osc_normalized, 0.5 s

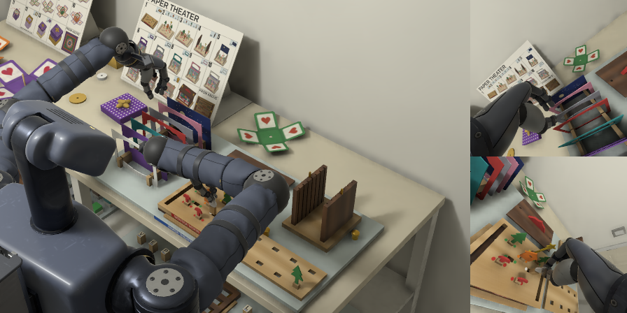R 542 34 906, 3 -28 -96, 98 -20 9, 0, tips 15 39 124, 17 52 126, 7 44 63, -10 42 56, -22 42 51. L 702 341 1011, 0 0 -100, -99 12 0, 16, tips 15 -31 124, 23 -63 125, 6 -62 125, -10 -40 66, -21 -39 59. Base. Camera -488 -757 2066, 64 45 -62, 57 -82 -1

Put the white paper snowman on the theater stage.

[0.019, -0.008, -0.023, -0.006, -0.004, -0.053, 0.99, 0.000, 0.000, 0.000, 0.000, 0.000, 0.000, 0.000, 0.000, 0.000, 0.000, 0.000, 0.000, 0.000, 0.000, 0.000, 0.000, 0.000, 0.000, 0.000, 0.000, 0.000, 0.67, 0.000, 0.000, 0.000, 0.000, 0.000, 0.000, 0.000, 0.000, 0.000, 0.000, 0.000, 0.000, 0.000, 0.000, 0.000, 0.000, 0.000, 0.000]
